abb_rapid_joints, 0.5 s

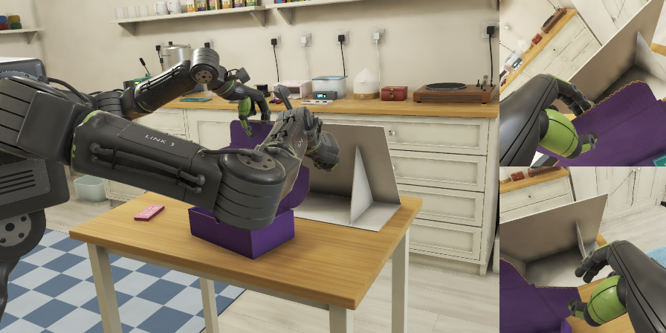R joints 59 47 -61 90 57 -40 74, 632 -165 1014, 20 69 -70, 96 -27 1, 31, tips 15 24 124, 23 70 125, 6 70 125, -10 40 66, -21 39 59. L joints 72 8 -60 80 23 -90 59, 629 13 1070, 17 2 -99, -98 -10 -17, 30, tips 15 -24 124, 24 -69 125, 6 -70 126, -10 -40 66, -21 -39 60. Torso joints 473. Base. Camera -116 -925 1335, 58 76 -29, 78 -62 -8
T_ROB_R: MoveAbsJ [59.2,47.2,-61.1,90.3,57.3,-39.5,73.5], vmax, fine, tool0;
T_ROB_R: g_MoveTo 31.5;
T_ROB_R: Set_thumb [14.5,23.7,124.0];
T_ROB_R: Set_index [23.3,70.4,125.0];
T_ROB_R: Set_middle [6.1,70.0,124.9];
T_ROB_R: Set_ring [-9.8,40.2,66.1];
T_ROB_R: Set_little [-21.4,39.2,59.4];
T_ROB_L: MoveAbsJ [71.8,8.5,-59.5,80.1,23.4,-90.2,58.8], vmax, fine, tool0;
T_ROB_L: g_MoveTo 30.2;
T_ROB_L: Set_thumb [15.2,-24.2,124.2];
T_ROB_L: Set_index [23.8,-69.3,125.2];
T_ROB_L: Set_middle [6.2,-69.6,125.5];
T_ROB_L: Set_ring [-9.9,-40.0,65.9];
T_ROB_L: Set_little [-21.4,-39.1,59.9];
Set_torso [473.2];
Set_base [0.0,0.0,0.0];

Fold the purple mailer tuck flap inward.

T_ROB_R: g_MoveTo 31.6;
T_ROB_R: Set_thumb [14.9,22.9,123.7];
T_ROB_R: Set_index [23.3,70.5,124.9];
T_ROB_R: Set_middle [6.0,70.2,124.9];
T_ROB_R: Set_ring [-9.9,40.2,66.5];
T_ROB_R: Set_little [-21.1,39.2,59.5];
T_ROB_L: g_MoveTo 14.6;
T_ROB_L: Set_thumb [15.4,-31.2,124.2];
T_ROB_L: Set_index [23.8,-61.2,125.2];
T_ROB_L: Set_middle [6.1,-58.4,125.6];
T_ROB_L: Set_ring [-9.9,-40.0,65.7];
T_ROB_L: Set_little [-21.2,-39.1,60.0];
Set_base [-0.2,0.0,0.0];
